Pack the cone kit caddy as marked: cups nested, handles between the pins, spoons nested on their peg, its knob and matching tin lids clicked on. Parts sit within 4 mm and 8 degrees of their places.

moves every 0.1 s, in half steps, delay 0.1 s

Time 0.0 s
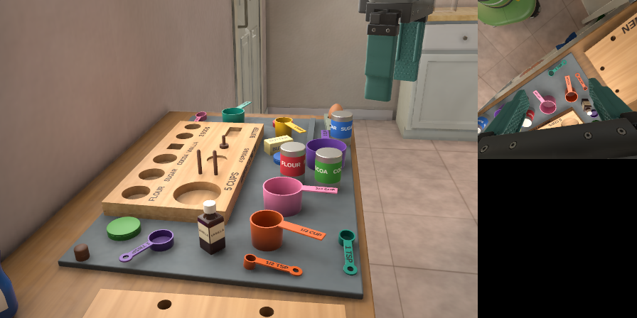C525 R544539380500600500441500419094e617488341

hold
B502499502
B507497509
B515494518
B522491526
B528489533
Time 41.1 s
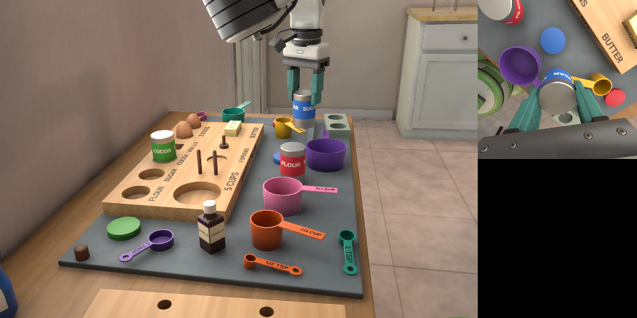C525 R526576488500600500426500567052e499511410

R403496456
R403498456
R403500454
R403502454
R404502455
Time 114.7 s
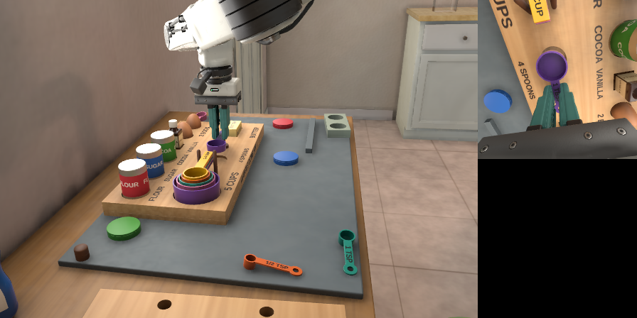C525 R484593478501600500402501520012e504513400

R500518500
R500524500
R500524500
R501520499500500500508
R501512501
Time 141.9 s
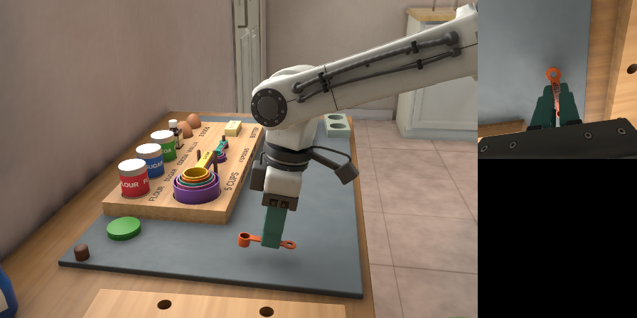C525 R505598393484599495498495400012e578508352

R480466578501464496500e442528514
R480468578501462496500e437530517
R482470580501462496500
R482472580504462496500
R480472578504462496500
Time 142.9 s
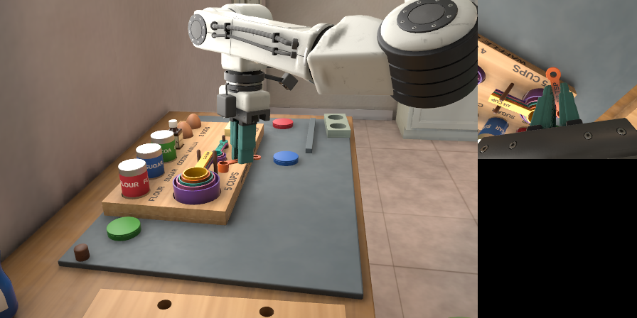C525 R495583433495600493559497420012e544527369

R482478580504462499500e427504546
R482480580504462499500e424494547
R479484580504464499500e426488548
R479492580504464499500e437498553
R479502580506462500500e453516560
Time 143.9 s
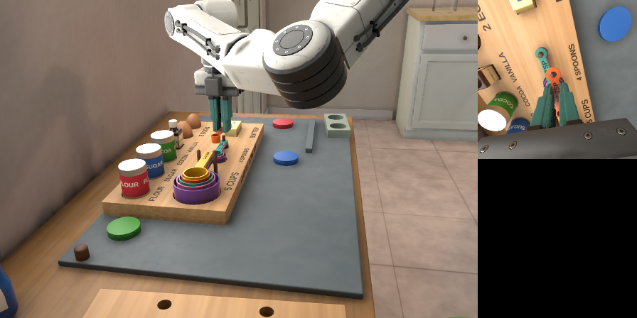C525 R485588476501600499597499476012e519536400

R492520528501488501500e493508521
R496508513501494501500
hold
hold
hold
R499510499
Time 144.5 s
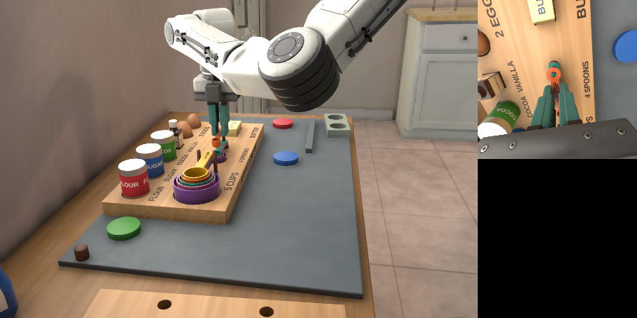C525 R484590478500600500598500480012e518537403

R500522497501502501500
R500522497
R500516500
R500516500
R500518500500500500508
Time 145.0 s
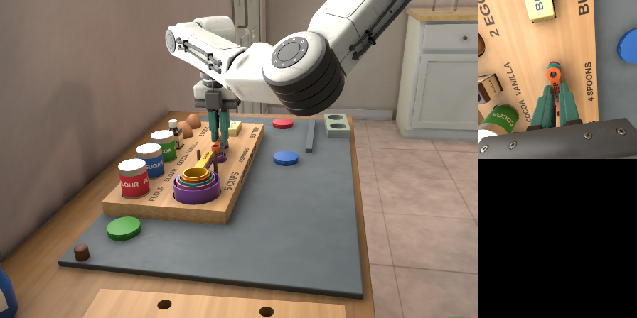C525 R484594478500600501598500480012e520539403

R500512500
hold
hold
hold
hold
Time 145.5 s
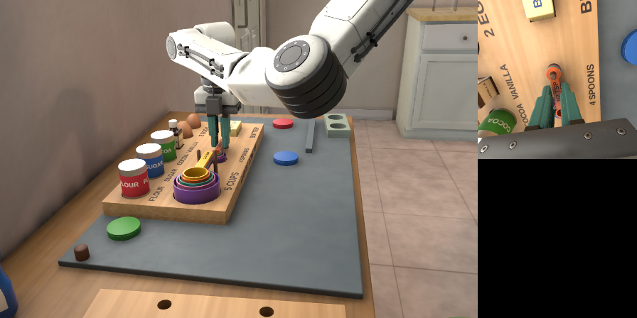C525 R484597478500600501598500480020e521540403

hold
hold
R496482493500502500518
R488464480
R474452455500506500500e491468466
R462450436500512500500e494460455
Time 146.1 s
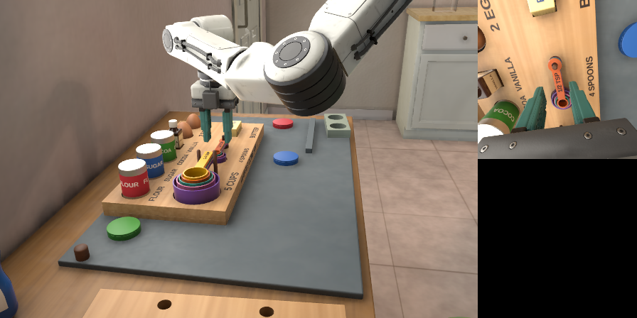C525 R480589471499600501597501476038e520537400

R452450420500514500500e498456451
R449454417499514499500e501458453
R446466415499516499500e504462456
R446478412500516500500e506466459
R446486409500516500500e509468462
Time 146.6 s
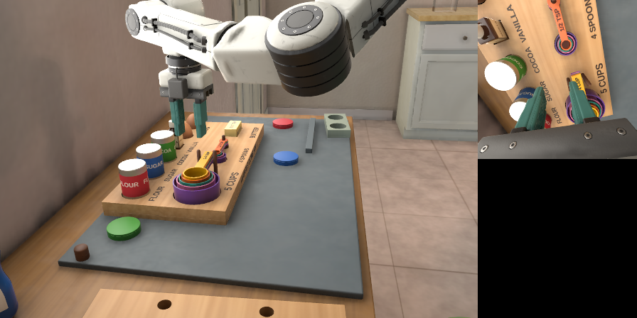C525 R467580451500600501593500464038e520526388

R445490408500516500500e507470467
R443494409500516500500e504472473
R443498409500516500500e501474479
R443500409499516501500e498474484
R445506408499516501500e496478490
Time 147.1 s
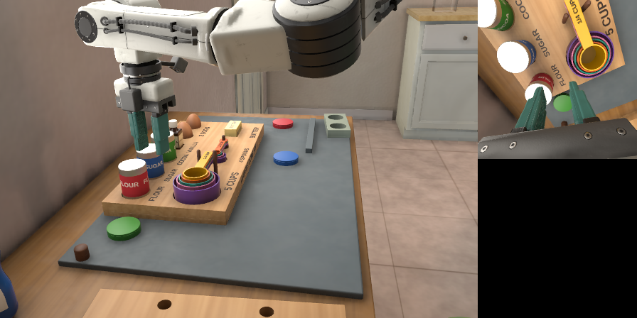C525 R452579427500600501587500450038e521519381

R446520412499514501500e493484499
R449534415500514500500
R451544419500514500500
R451552422499514501500
R453556424499514501500
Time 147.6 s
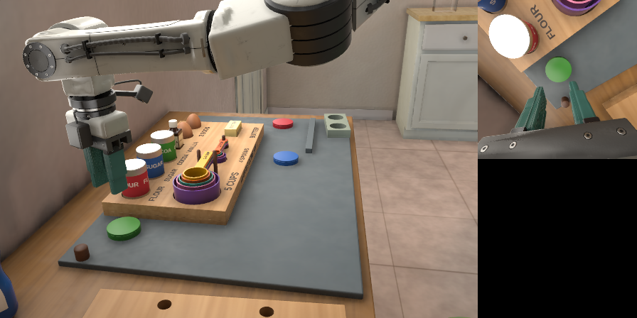C525 R437590402501600501579500438038e517517384

R456554430499512501500
R468542447499510501500
R477528466499508501500
R488514483
hold
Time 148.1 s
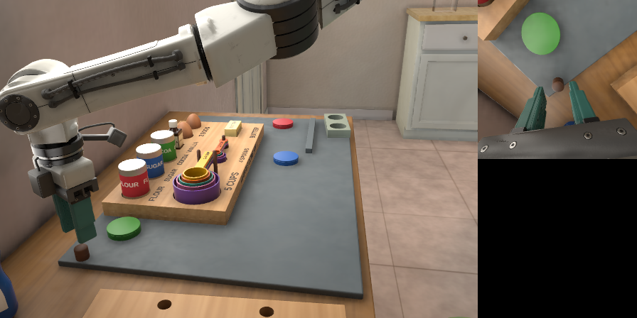C525 R430598392500600500574500433038e509516394

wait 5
R501500501
hold
hold
hold
R500518500
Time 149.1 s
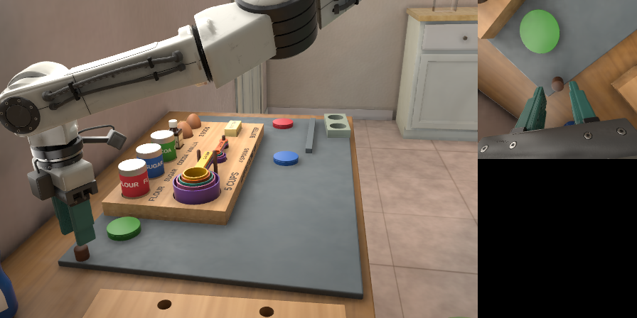C525 R430598392500600500575500433038e510516393

R499536499
R500542500
R500536500
R501522499
R500508500
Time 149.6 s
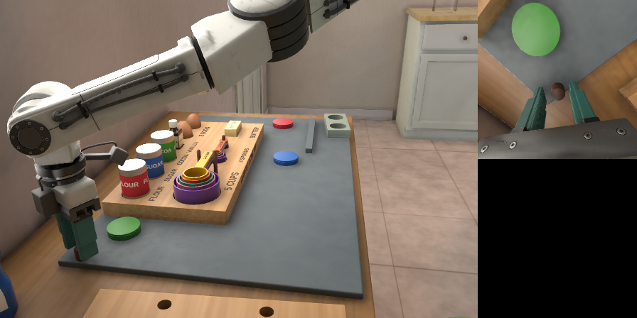C525 R430607392500600500574500433038e507519400

hold
R500500500500500500475
R500498500
hold
hold
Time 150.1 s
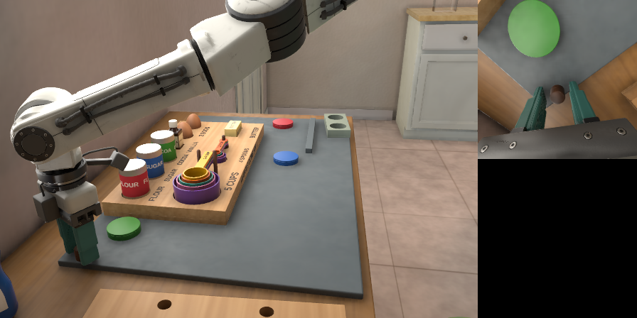C525 R430607392500600500574500433033e507518400

hold
hold
hold
hold
R501496501500500500492
R504480510
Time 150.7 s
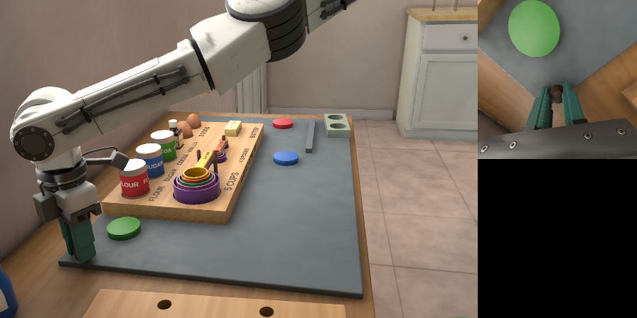C525 R430606392500600500574500433021e507519400

R510462521
R523444539500502500500e539496437
R535436559500504500500e543494436
R545432571501504499500e537492447
R547430578501504499500e529490461
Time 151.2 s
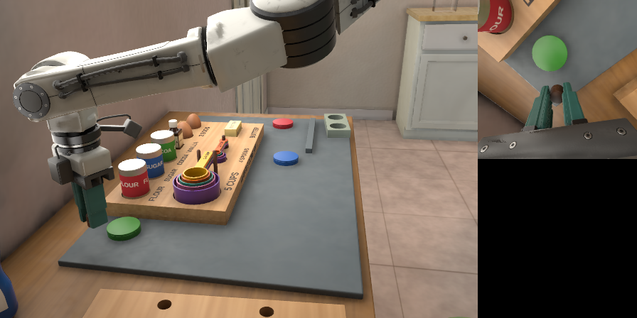C525 R437593404499600500573500432021e516518385

R548430580501504499500e519490471
R548432583501504499500e512490481
R551448588501504499500e506496491
R555470595501506499500e501504501
R557488599501506499500
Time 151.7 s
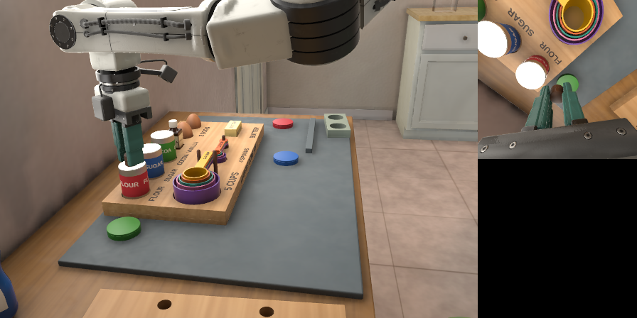C525 R451578426500600500570500429021e520517381

R557498599500506500500
R558506601500506500500
R558510601e485520530
R557512599501504499500e481518534
R557514599501506499500e481522540
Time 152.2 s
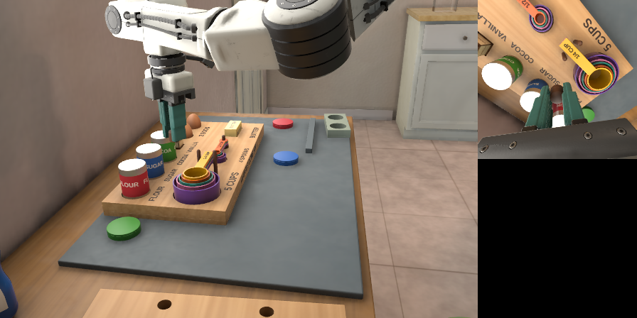C525 R468580455500600500566500425021e517522387

R557518599500506500500e481526548
R557522597500506500500e482526553
R557526594500506500500e483528555
R554526591e483526558
R544522576500504500500
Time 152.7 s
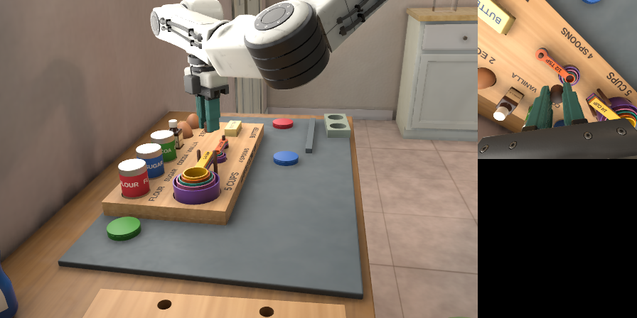C525 R482587480500600500563500422021e512529401

R532516553
R517510528
hold
hold
hold
hold
